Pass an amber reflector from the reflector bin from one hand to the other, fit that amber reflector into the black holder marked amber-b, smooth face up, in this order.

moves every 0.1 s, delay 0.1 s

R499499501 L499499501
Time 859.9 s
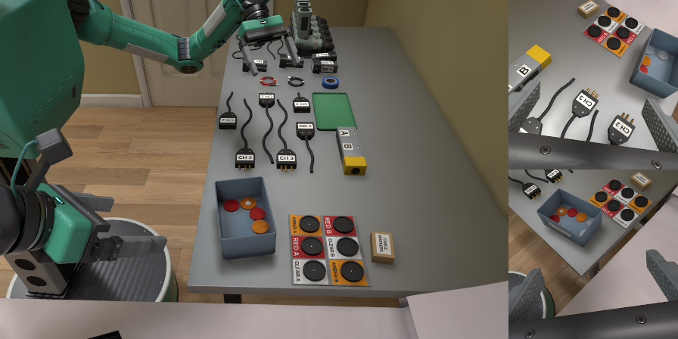C542 R462602336552567553576492435110e370632291 L517615474535564432411500454110e446644554

L497501495501502500500
L493505485503505500500
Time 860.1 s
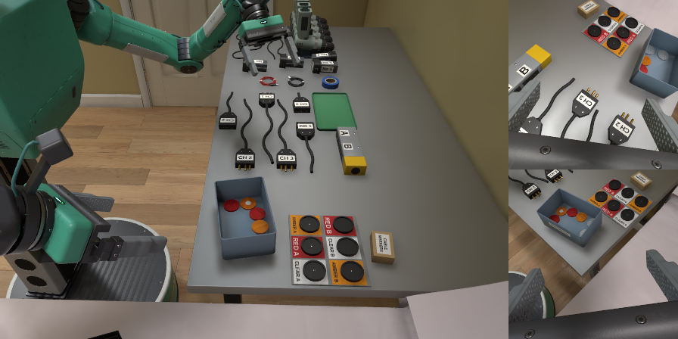C542 R462602336552567553576492435110e370632291 L517615473535564432411500455110e446644554

L489510472506508500500
L485514461508512500500
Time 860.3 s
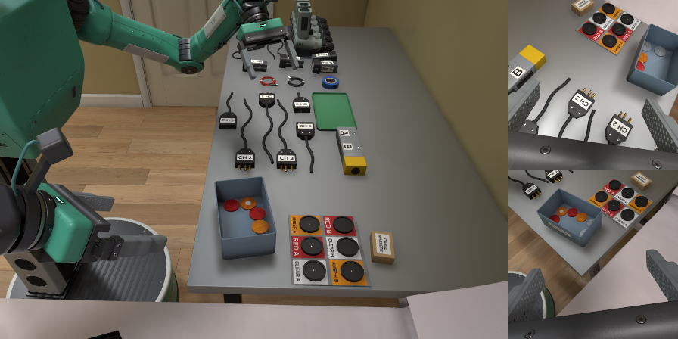C542 R462602336552567553576492435110e370632291 L515617469532566432409501459110e447643553

L483516454510514500500
L483517453510514500500e519496467
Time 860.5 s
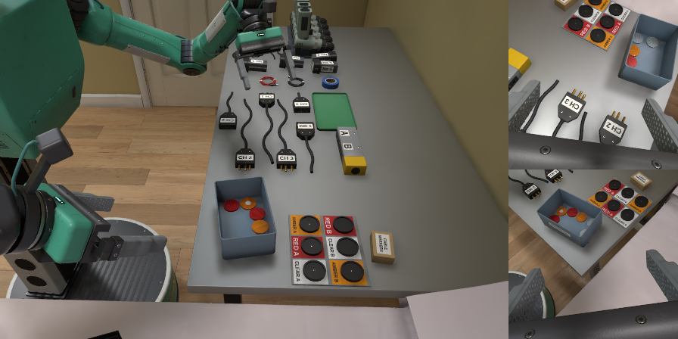C542 R462602336552567553576492435110e370632291 L512620460525571434405504468110e450643549

L483516454510514500500e518496465
L482516454510515500500e518495464
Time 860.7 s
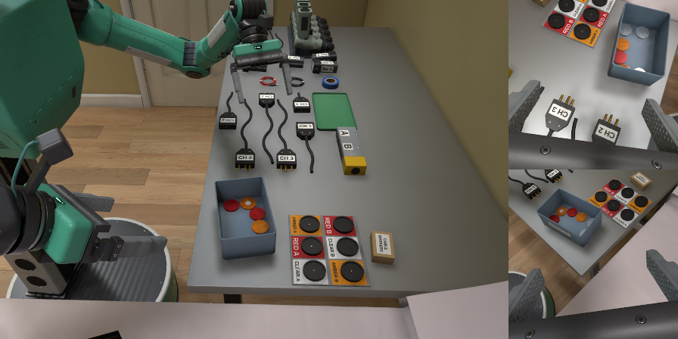C542 R462602336552567553576492435110e370632291 L509624449518576437403506478110e454642542

L483516455510514501500e517493463
L483516455510514501500
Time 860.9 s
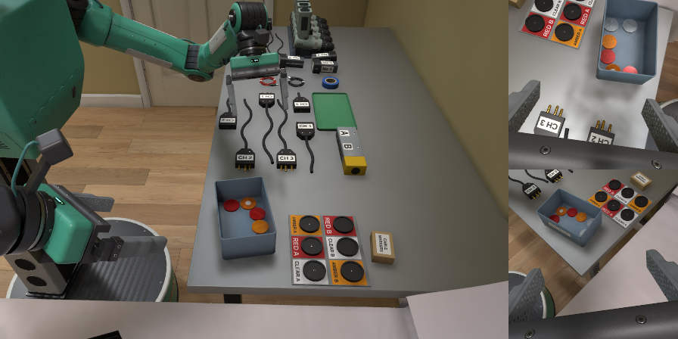C542 R462602336552567553576492435110e370632291 L505628439512581442401507490110e458641534

L483515455510514500500
L483516455510514500500
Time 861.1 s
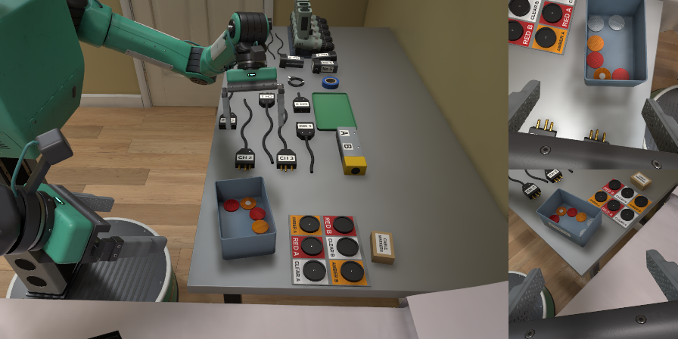C542 R462602336552567553576492435110e370631291 L502631429505585447400506500110e461639526

L483516456509514500500
L483516456509514500500e508491454
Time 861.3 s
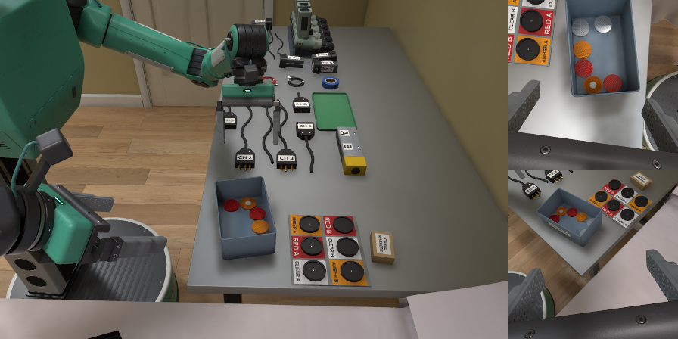C542 R462602336552567553576492435110e370632291 L499635419500589454401505511110e464636518

L484516456510514500500e506489451
L484515456510514500500e505486451
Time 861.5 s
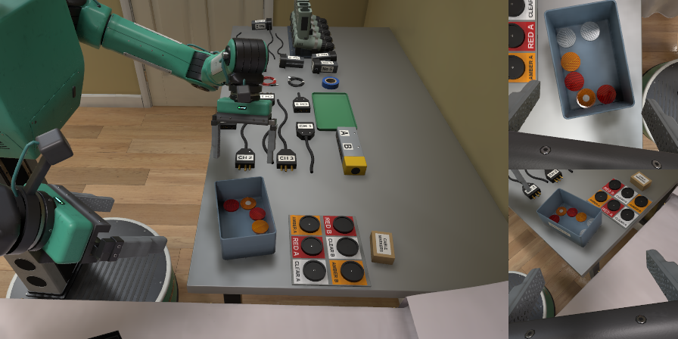C542 R462602336552567553576492435110e370632291 L496639410495592460403504522110e466634509

L486512462508512500500e504483460
L489509472506509500500e505480473
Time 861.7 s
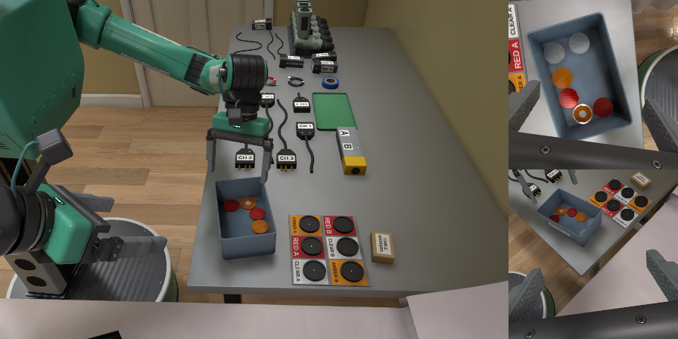C542 R462602336552567553576492435110e370631291 L492642400491594468405502532110e467631498

L494504485503505500500e505483487
L497501496501502500500
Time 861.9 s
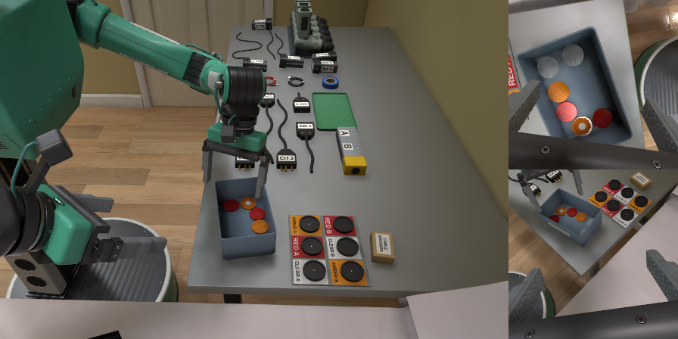C542 R462602335552567553576492435110e370631291 L491644395489596473407500538110e468627492

hold
hold
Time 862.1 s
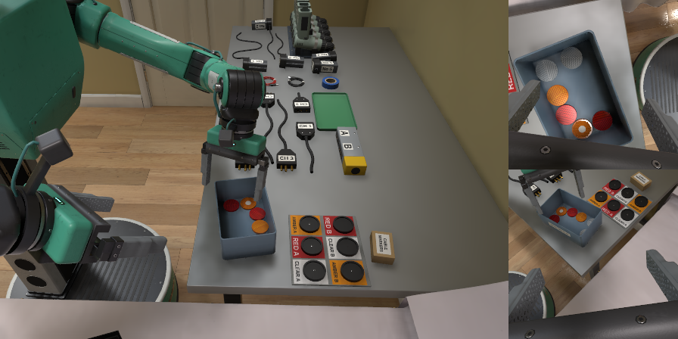C542 R462602336552567553576492435110e370631291 L490644394488596473408500539110e469625491

hold
hold
L499499501
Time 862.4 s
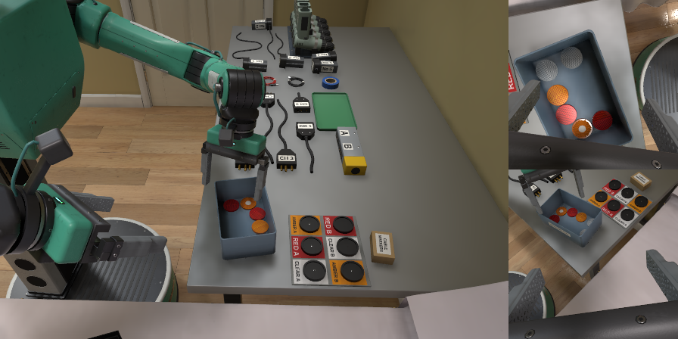C542 R462602336552567553576492435110e370631291 L490644394488596473408500538110e469625491

L499498502
hold
hold
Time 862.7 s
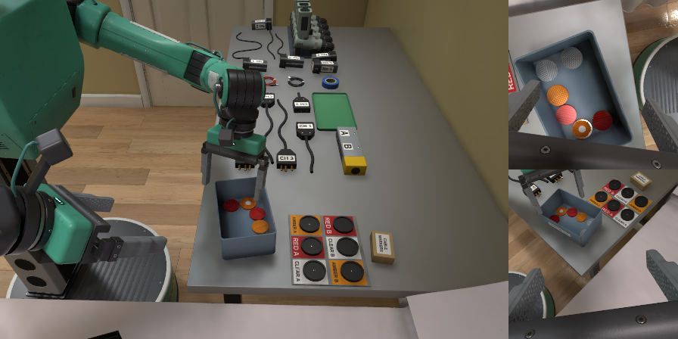C542 R462602336552567553576492435110e370631291 L490644394488596473408500538110e469625491

L499500502500500500460
L501503505501500499460
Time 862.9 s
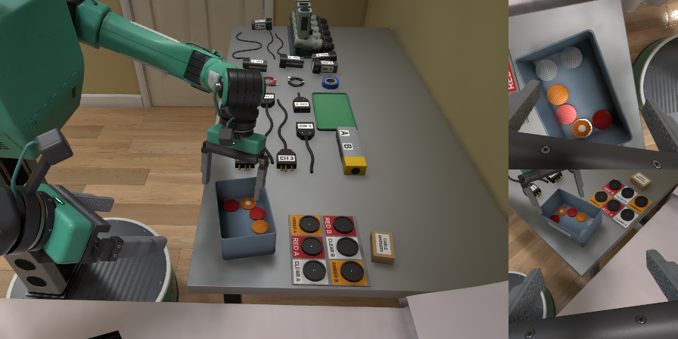C542 R462602336552567553576492435110e370631291 L490644394489596473408500538110e469625491

L504508510503500498460
L507514517505500498460
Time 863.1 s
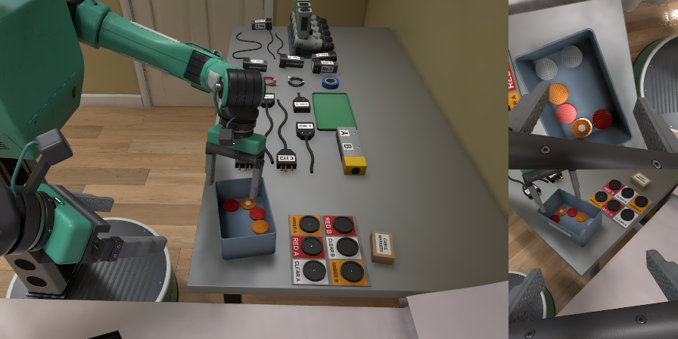C542 R462602336552567553576492435110e370631291 L491645395489596474408500538080e469626492

L509518521506500498460
L509520522506500497467
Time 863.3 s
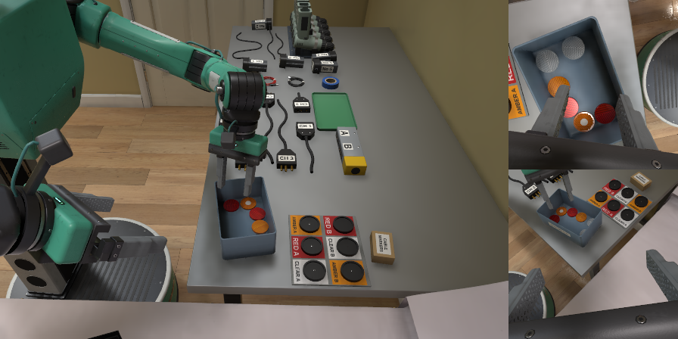C542 R462602336552567553576492435110e370631291 L492648398490597477408500538041e469626494

L509521521505499497500
L507524519504499498500
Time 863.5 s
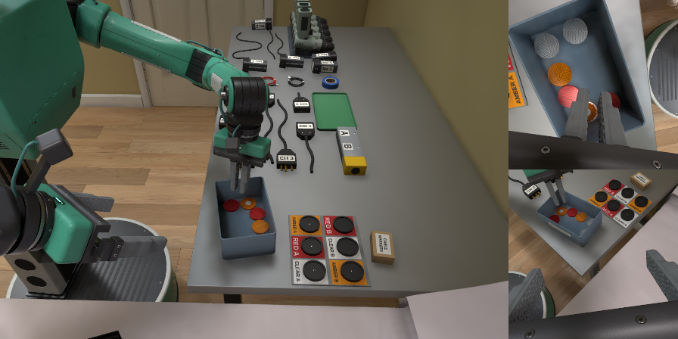C542 R462602336552567553576492435110e370631291 L495652403492598482408500538005e469626497

L505527516503500499500
L503529513502500499500
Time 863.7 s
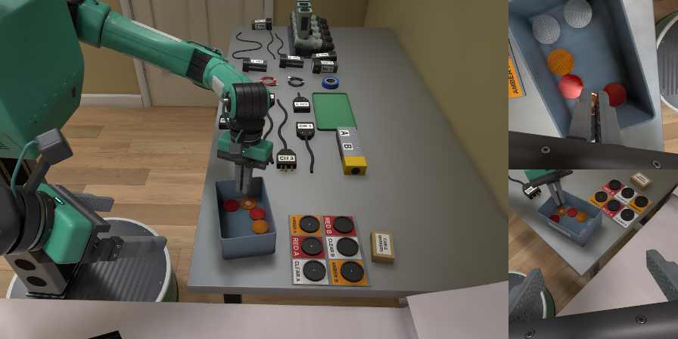C542 R462602336552567553576492435110e370631291 L496657407494599484407500537005e469628499

L502530511e493516507
L500528509
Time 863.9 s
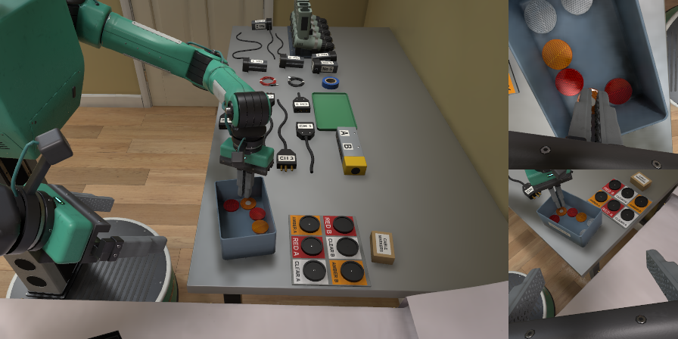C542 R462602336552567553576492435110e370632291 L497664410494599486407500538005e468630502

L500524507
L500517504
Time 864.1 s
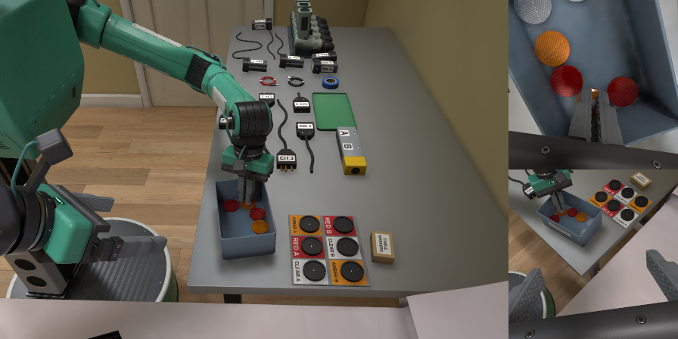C542 R462602336552567553576492435110e370631291 L497670411495599486407500537005e466634503

L500511502
hold
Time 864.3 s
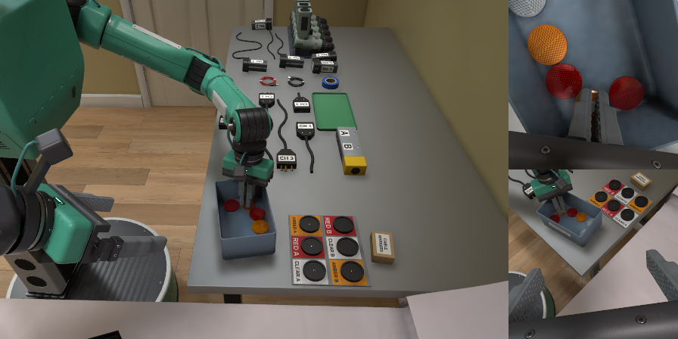C542 R462602336552567553576492435110e370632291 L498674412495599486407500537005e466636504

L499501501
hold
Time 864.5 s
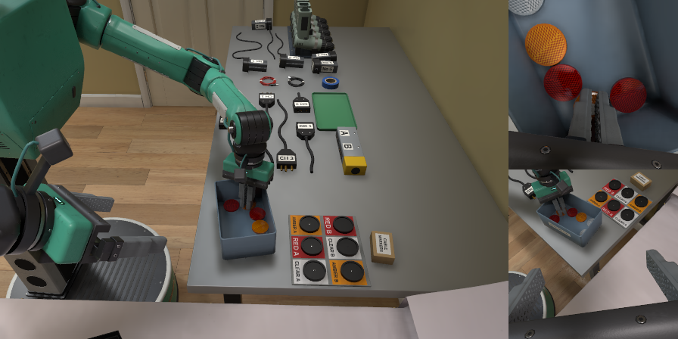C542 R462602336552567553576492435110e370631291 L498676412495599486407500537005e465636504

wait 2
L499501501
L498501498
L495501493
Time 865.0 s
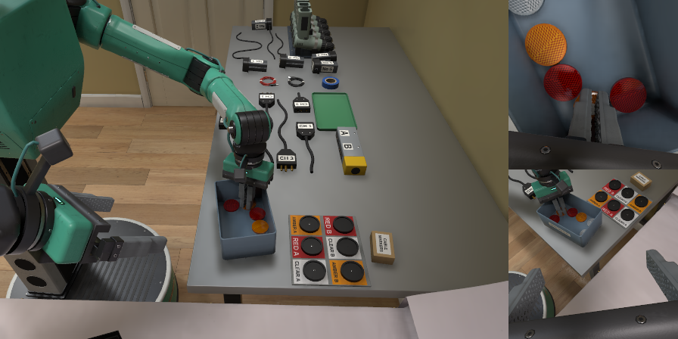C542 R462602336552567553576492435110e370632291 L498676412495599486407500537005e465636504

L493501489
L492501488
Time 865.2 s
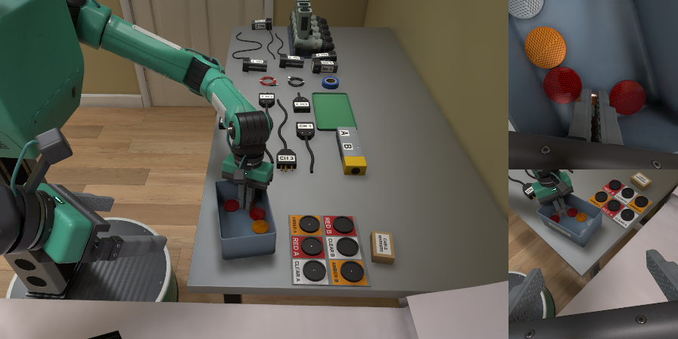C542 R461602336552567553576492435110e370631291 L497676411495599486407500537005e465636503

L492500487
L492500487
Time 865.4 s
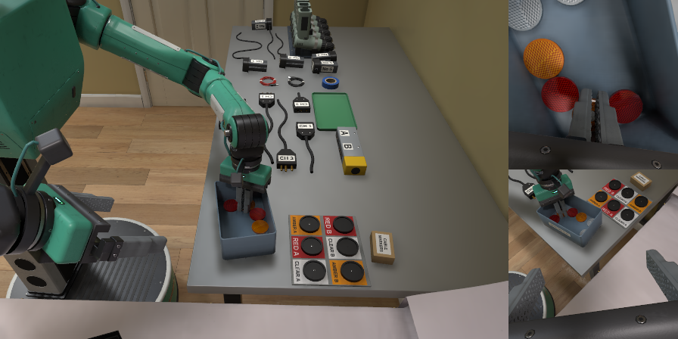C542 R461602336552567553576492435110e370632291 L496676408495599487407500537005e465636501

L493500487500500500500
L493499488
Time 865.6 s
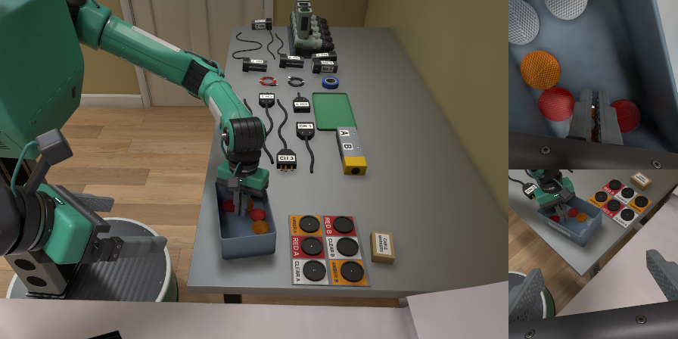C542 R462602336552567553576492435110e370632291 L494676405495599487407500537005e465636499

L493499488
L493500488
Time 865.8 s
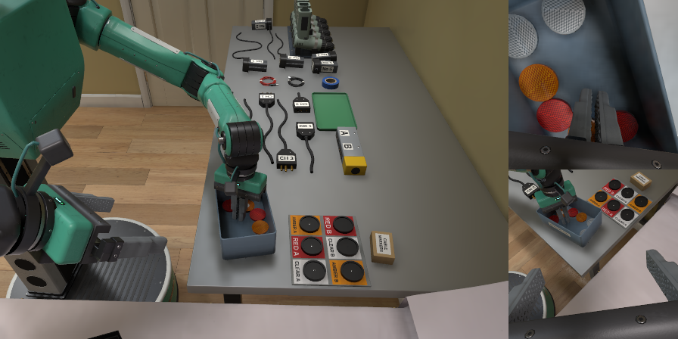C542 R462602336552567553576492435110e370631291 L493676403495599487407500537005e465636496

L494499491
L497499497
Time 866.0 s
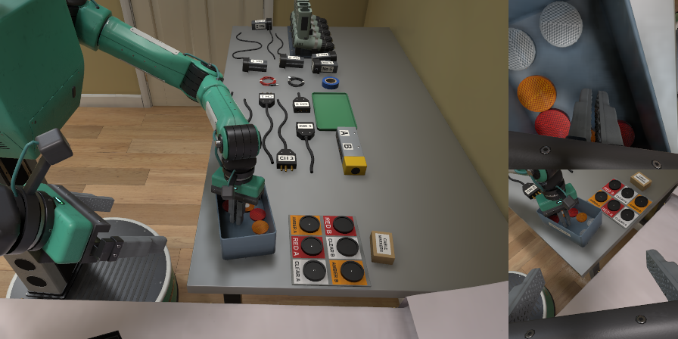C542 R462602336552567553576492435110e370631291 L492676400495599487407500537005e465636494

hold
L499499501
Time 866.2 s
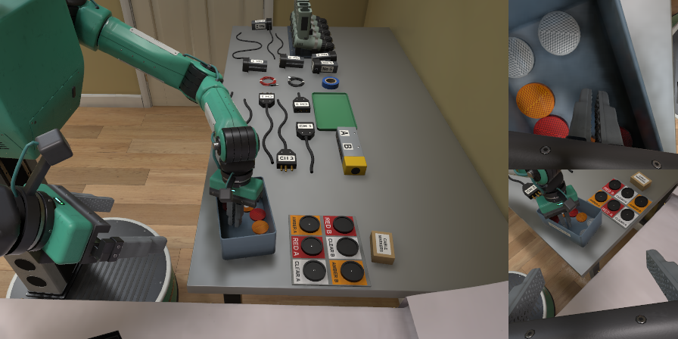C542 R462602336552567553576492435110e370631291 L491676399495599487407500537005e465636493

hold
L499497501499500500540
L499494501496500501540
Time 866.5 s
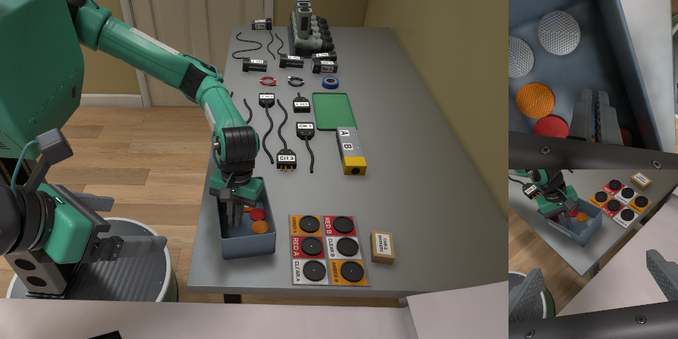C542 R462602336552567553576492435110e370631291 L491676399495599487407500537005e465636493

L500494503493500503538
L502495508490500505500
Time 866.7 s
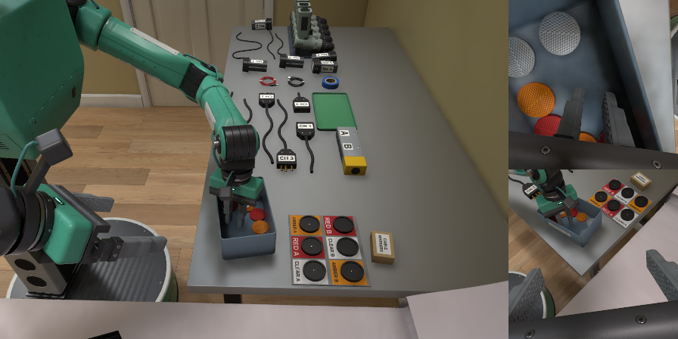C542 R462602336552567553576492435110e370631291 L491675399494599484407500537031e465636494

L503497509490500504500
hold
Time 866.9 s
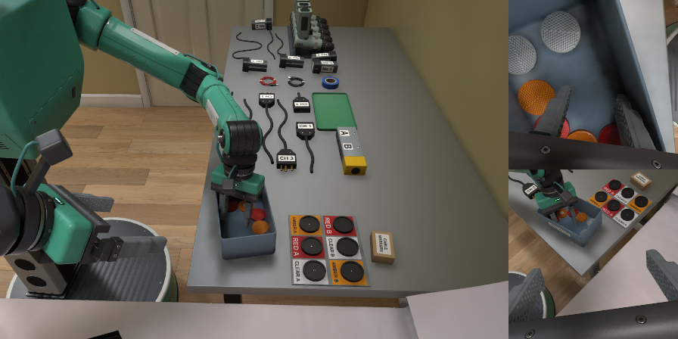C542 R462602336552567553576492435110e370631291 L492674400491597478407500537047e464638498

hold
hold
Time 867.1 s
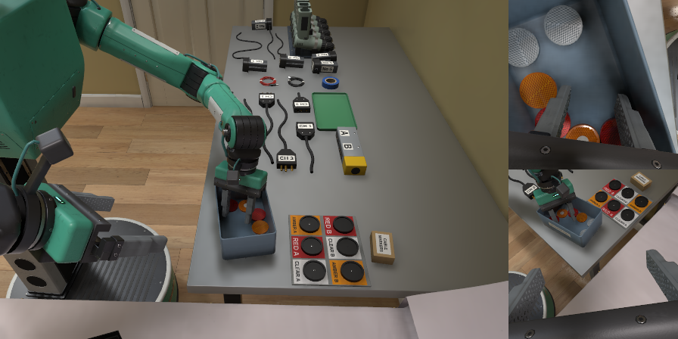C542 R462602336552567553576492435110e370631291 L492674401489596473407500537047e463639500

L500499501
hold
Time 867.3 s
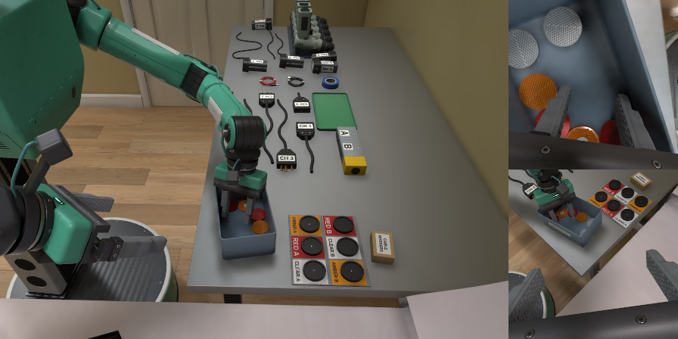C542 R461602336552567553576492435110e370632291 L492674401489596473407500537047e463639500

hold
hold
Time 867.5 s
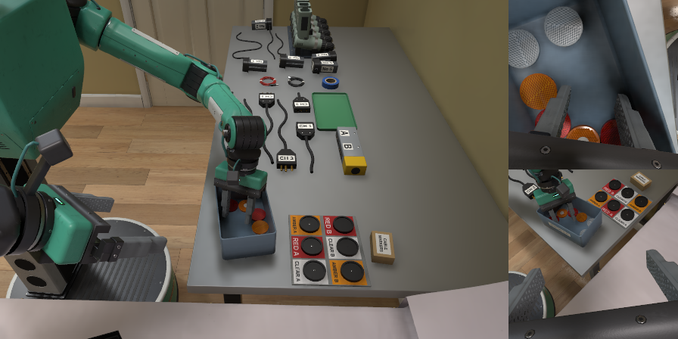C542 R462602336552567553576492435110e370631291 L492674401489596473407500537047e463639500

hold
L503498510501500500461
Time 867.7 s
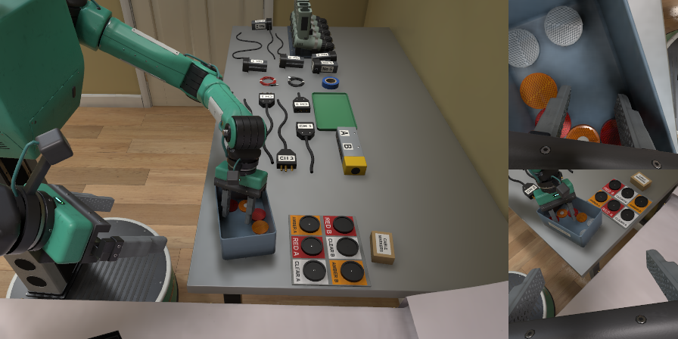C542 R462602336552567553576492435110e370631291 L492674401489596473407500537047e463639500

L508497519502500500500
L510498524502500499500
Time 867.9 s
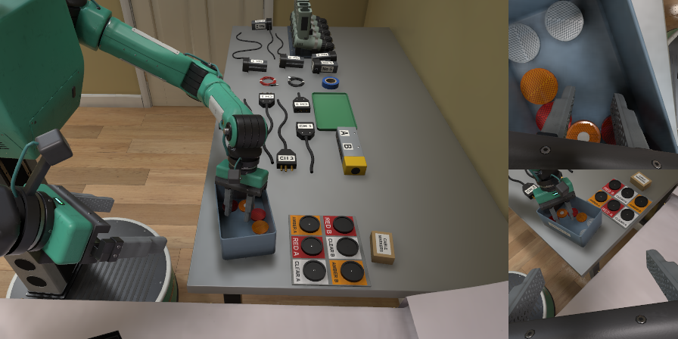C542 R462602336552567553576492435110e370631291 L493674403489596474407500537028e464639501

L508500521503500499500
L505503514
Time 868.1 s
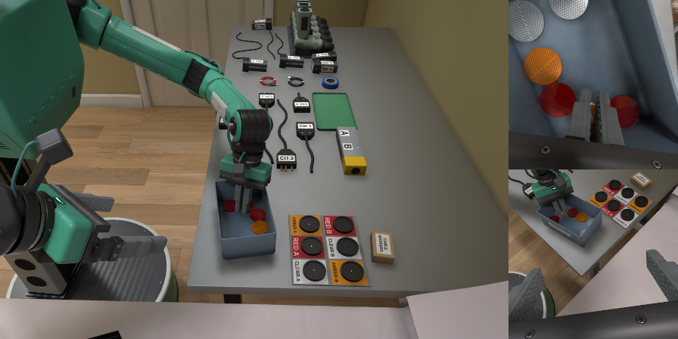C542 R462602336552567553576492435110e370631291 L495674408490597476407500537007e464638504

L502504505
L500503502
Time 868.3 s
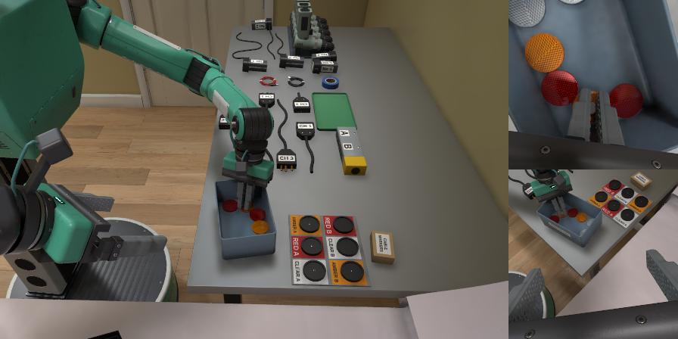C542 R462602336552567553576492435110e370631291 L496675410490597477407499537007e465637506

L499501501
hold
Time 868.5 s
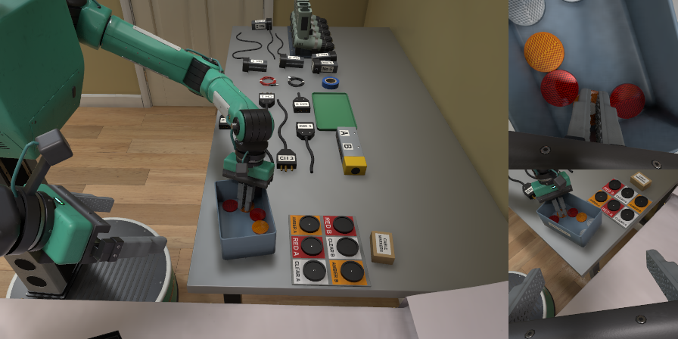C542 R462602336552567553576492435110e370632291 L497675410490597477407499537007e464638506

hold
L499501501
L499501500
L498501498
L496501495
